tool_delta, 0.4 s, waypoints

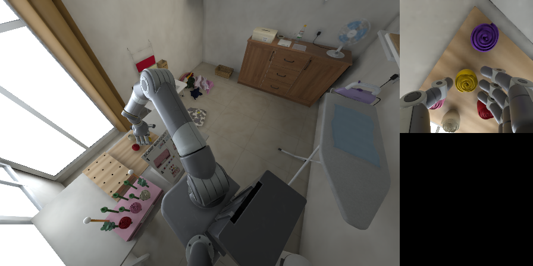R -401 854 543, 0 100 0, 5 0 -100, 53, tips 0 -40 176, 30 37 178, 0 37 178, -30 37 178. Base. Camera 1695, 0 82 57, 100 0 0

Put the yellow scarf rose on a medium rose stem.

R498500513500500500484t500503500i500487500m500498500r500486499 B500500500
